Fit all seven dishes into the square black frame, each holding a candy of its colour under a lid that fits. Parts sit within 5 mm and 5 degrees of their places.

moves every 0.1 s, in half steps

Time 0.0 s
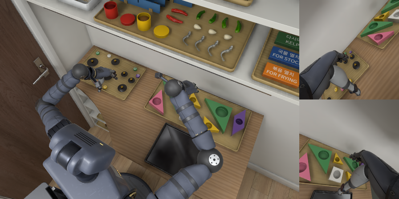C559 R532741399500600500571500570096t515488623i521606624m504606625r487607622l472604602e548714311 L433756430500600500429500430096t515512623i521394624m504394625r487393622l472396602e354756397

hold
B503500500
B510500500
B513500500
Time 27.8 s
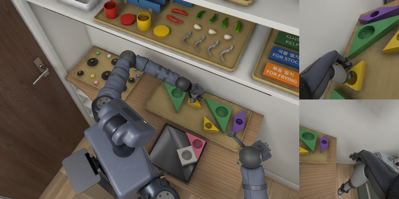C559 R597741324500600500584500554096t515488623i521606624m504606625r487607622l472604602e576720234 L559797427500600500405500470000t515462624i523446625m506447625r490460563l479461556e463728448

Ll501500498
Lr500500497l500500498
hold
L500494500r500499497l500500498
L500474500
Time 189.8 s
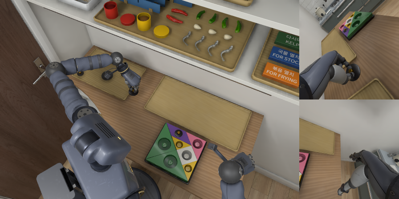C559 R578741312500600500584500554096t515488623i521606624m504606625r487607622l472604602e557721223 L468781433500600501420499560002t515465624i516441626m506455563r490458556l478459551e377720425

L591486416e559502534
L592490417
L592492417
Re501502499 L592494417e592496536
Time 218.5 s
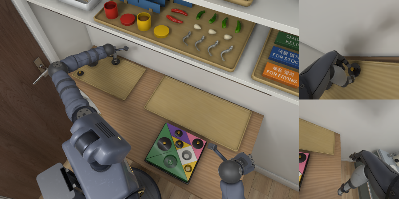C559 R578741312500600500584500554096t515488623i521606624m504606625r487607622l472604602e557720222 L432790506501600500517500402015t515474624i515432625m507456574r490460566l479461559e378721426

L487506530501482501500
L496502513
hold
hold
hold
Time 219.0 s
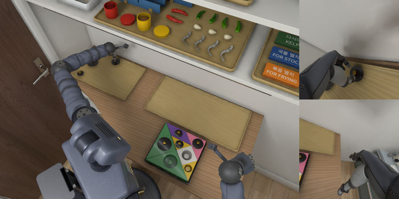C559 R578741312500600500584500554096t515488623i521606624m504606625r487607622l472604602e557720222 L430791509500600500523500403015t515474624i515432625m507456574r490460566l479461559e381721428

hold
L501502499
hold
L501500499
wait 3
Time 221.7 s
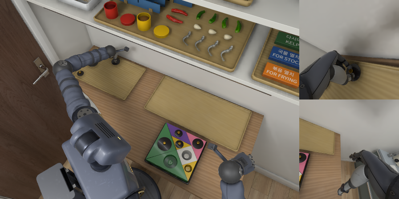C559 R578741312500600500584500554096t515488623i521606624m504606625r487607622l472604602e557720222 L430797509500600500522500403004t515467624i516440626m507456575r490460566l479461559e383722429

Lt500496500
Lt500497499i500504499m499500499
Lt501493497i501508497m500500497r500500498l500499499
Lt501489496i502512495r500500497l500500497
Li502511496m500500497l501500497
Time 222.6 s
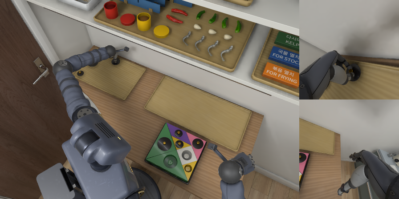C559 R578741312500600500584500554096t515488623i521606624m504606625r487607622l472604602e557720222 L430797509500600500522500403002t515466624i516442625m507456569r490460561l479461555e383722429

L500486500
L500462500m500500497r500499497l500499498
L509444486500502500500
L523438463500508500500
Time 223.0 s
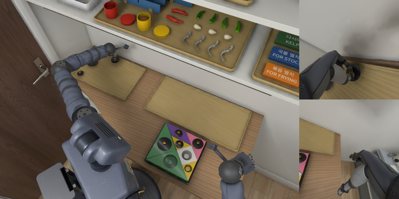C559 R578741312500600500584500554096t515488623i521606624m504606625r487607622l472604602e557720222 L431791508500600500522500402002t515466624i516442625m507456566r491459558l479460552e381721428

L540448438500516500500m500500497r499499499l500499499
L558468411500522500500
L568482393499526501500
L570486389499526501500m500499499r500499499l500499499
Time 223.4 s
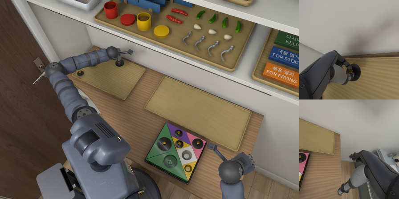C559 R578741312500600500584500554096t515488623i521606624m504606625r487607622l472604602e557720223 L442783490500600501507501400002t515466624i516442625m507455563r490459557l478459551e375720424

L571486387499526499500
L571488387499526499500
L571490387499528501500
L573492389499528501500
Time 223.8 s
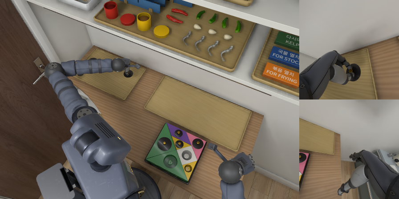C559 R578741312500600500584500554096t515488623i521606624m504606625r487607622l472604602e557720223 L458780465500600501487501401003t515466624i516442625m507455562r490458556l478458551e376720424

L573492389497528500500
L573492389499526499500
L571494387499526499500
L570496389499528501500
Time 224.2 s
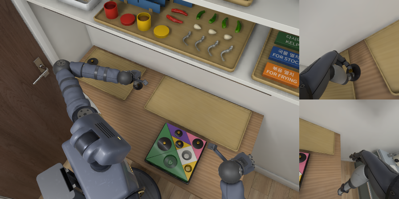C559 R578741312500600500584500554096t515488623i521606624m504606625r487607622l472604602e557720223 L474778441500600501467501406003t515466624i516442625m507455562r490458556l478458551e385721430

L571498390499528501500e589504539
L573498389500526500500e603498539
L573498389500526500500e619504532
L571500387499528501500e627508523
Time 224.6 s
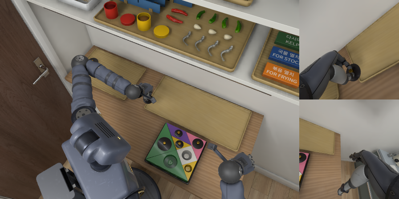C559 R578741312500600500584500554096t515488623i521606624m504606625r487607622l472604602e557720222 L489777417500600501449501414003t515466624i516442625m507455562r490458556l478458551e408723438

L571502387497528500500
L570502389499526499500
L570504389499526499500
L573506389500528500500e640510471
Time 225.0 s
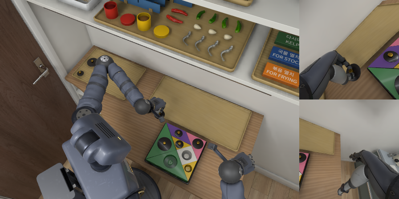C559 R578741312500600500584500554096t515488623i521606624m504606625r487607622l472604602e557721223 L505778392500600500432500426003t515466624i516442625m507455562r490458556l478458551e438726438

L573508389500528500500e635504460
L571508387500526500500
L568510387499526499500
L570510389499528499500e604512431
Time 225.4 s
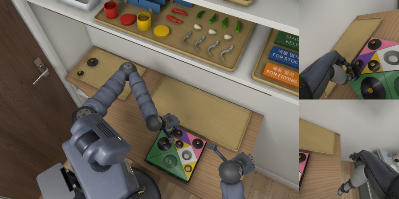C559 R578741312500600500584500554096t515488623i521606624m504606625r487607622l472604602e557720223 L521780368500600501419500442003t515466624i516442625m507455562r490458556l478458551e467728426

L568510393499526499500e592508428
L564510400500524500500e580506430
L551510415499520499500t502489496r500499499e560508438
L537508438499516499500e538506456
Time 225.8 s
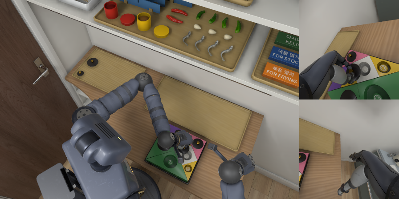C559 R578741312500600500584500554096t515488623i521606624m504606625r487607622l472604602e557721223 L534782346500600501410500457003t515466624i516442625m507455562r490458556l478458551e484730411

L523506463499510499500
hold
L501500499
hold
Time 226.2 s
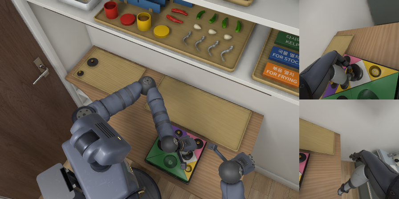C559 R578741312500600500584500554096t515488623i521606624m504606625r487607622l472604602e557720222 L537783341500600500408500461003t515466624i516442625m507455562r490457556l478458550e487730408

hold
L500518503
L501536504
L501538501
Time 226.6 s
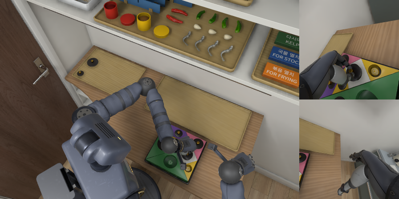C559 R578741312500600500584500554096t515488623i521606624m504606625r487607622l472604602e557720222 L538788342500600500408500461003t515466624i516442625m507455562r490457556l478458550e487733408

L500528500
L499516499
L500504500
hold
hold
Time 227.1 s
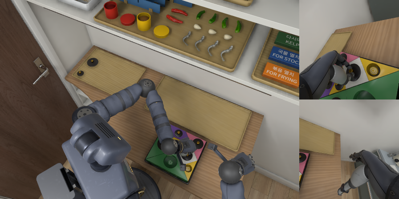C559 R578741312500600500584500554096t515488623i521606624m504606625r487607622l472604602e557720222 L538791341500600500408500461003t515466624i516442625m507455562r490457556l478458550e487735407

Lt501494499i501505499
Lt501500500i500501500
Lt500502500i500499500
Lt500503500i500498500
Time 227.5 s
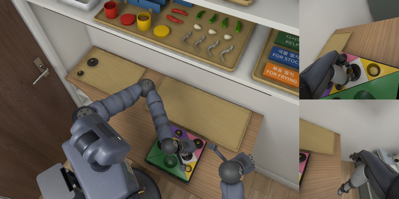C559 R578741312500600500584500554096t515488623i521606624m504606625r487607622l472604602e557720222 L538791341500600500408500461005t515468624i516440626m507455562r490457556l478458550e487735407

Lt500503500i500496500
Lt500506500i499493500m500500502r500501502l500501501
Lt500505500m500503504r500503503l501502505
Li499496500m500502508r500502506l500501504
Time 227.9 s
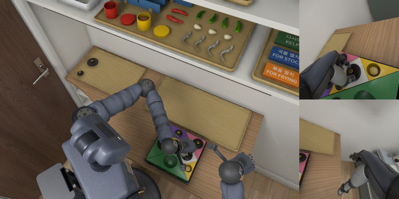C559 R578741312500600500584500554096t515488623i521606624m504606625r487607622l472604602e557720222 L538791341500600500408500461013t515473624i515434626m507456565r490459558l478460553e487735407

Lm500501504r500501504l501502504
Li500499500m500500503l500501504
Lm500500502r500500502l501501504
Lr500500502l500499503
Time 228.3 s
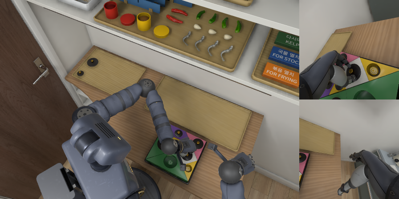C559 R578741312500600500584500554096t515488623i521606624m504606625r487607622l472604602e557720222 L538791341500600500408500461014t515474624i515432626m507457570r490460562l479461558e487735407

Lm500500502r500500502l501500502
Lm500500502r500500502l500500501
L499488504m499500502r500500502
L496464513m499500502r500500502e494474514
L483458540m500500502e476466535
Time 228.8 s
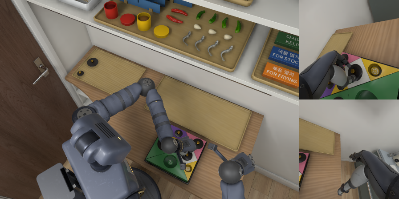C559 R578741312500600500584500554096t515488623i521606624m504606625r487607622l472604602e557720222 L537788343500600500408500461014t515474624i515432626m506457572r490460565l478461559e486733409

L466476579501498501500m500499502e445474563
L453490606503498503500
L449494616504498501500
L449494616504498501500e392482573
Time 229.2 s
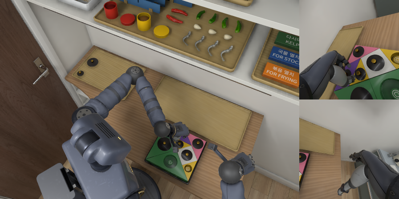C559 R578741312500600500584500554096t515488623i521606624m504606625r487607622l472604602e557721222 L528784363500600502408500460015t515474624i515432626m506456574r490460566l478461559e470728425

L447494614504498504500e384480564
L443494613504498504500e374482554
L441496614504498501500e370480542
L440498613504496501500e365484532
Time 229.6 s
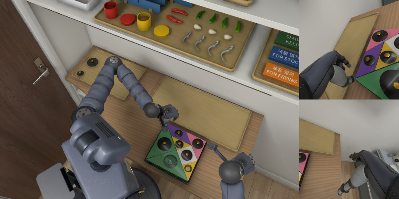C559 R578741312500600500584500554096t515488623i521606624m504606625r487607622l472604602e557720222 L516783388498600505409500458015t515474624i515432626m506456574r490460566l478461559e442724437

L439496611504496501500e361488519
L439496611504498501500e364486505
L436498609506498503500
L434498607506498503500
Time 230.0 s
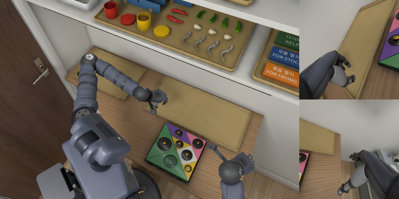C559 R578741312500600500584500554096t515488623i521606624m504606625r487607622l472604602e557721223 L502782412496600508410500457015t515474624i515432626m506456574r490460566l478461559e413722439

L433498609504498501500
L430500609504496501500
L426500604504496504500
L426500601504498504500
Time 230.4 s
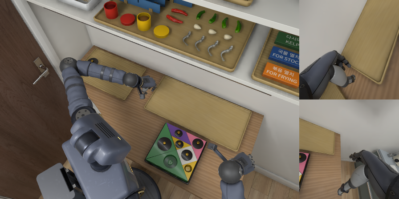C559 R578741312500600500584500554096t515488623i521606624m504606625r487607622l472604602e557721223 L487782436494599511411500455015t515474624i515432626m506456574r490460566l478461559e389721432

L425502600506498503500
L420504599506496503500
L417502596506496503500
L415504593506498503500
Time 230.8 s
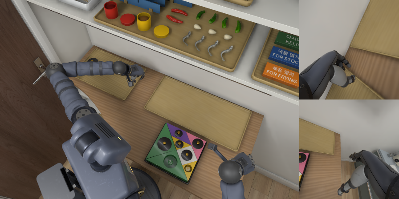C559 R578741312500600500584500554096t515488623i521606624m504606625r487607622l472604602e557721223 L469782458492599514412500452015t515474624i515432626m506456574r490460566l478461559e374721423

L410506591506498503500
L408506589506496503500
L405508583506496503500
L402508577506498503500
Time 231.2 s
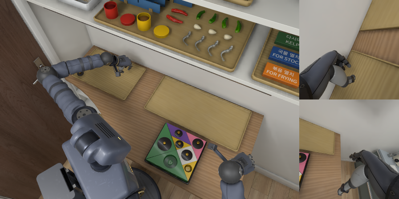C559 R578741312500600500584500554096t515488623i521606624m504606625r487607622l472604602e557721223 L449784477490598518413500450015t515474624i515432626m506456574r490460566l478461559e367719417

L399510574507498504500
L396510572507496504500
L394512566507496504500
L391514560506498503500
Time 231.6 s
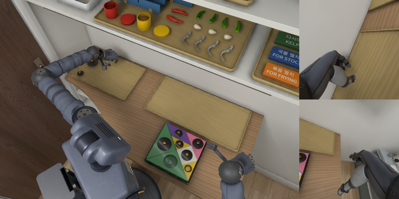C559 R578741312500600500584500554096t515488623i521606624m504606625r487607622l472604602e557721223 L426786493487597522414500448015t515474624i515432626m506456574r490460566l478461559e363718413

L385516555506498503500
L388516546507496504500
L394516538507496504500
L409514531504498504500
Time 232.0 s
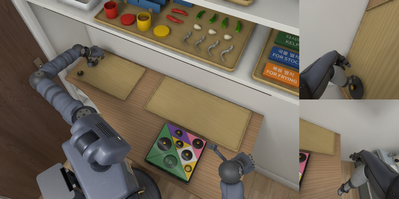C559 R578741312500600500584500554096t515488623i521606624m504606625r487607622l472604602e557721223 L402790503484595526416500446015t515474624i515432626m506456574r490460566l478461559e360719410

L432512519503500503500e493550487
L460508511503500503500
L483502506
hold
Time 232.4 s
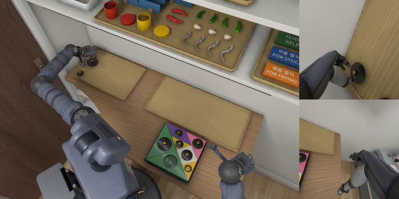C559 R578741312500600500584500554096t515488623i521606624m504606625r487607622l472604602e557721223 L391792507482595527416500446015t515474624i515432626m506456574r490460566l478461559e359726409

hold
L501500499
hold
Re499492496 L500502500e503488503
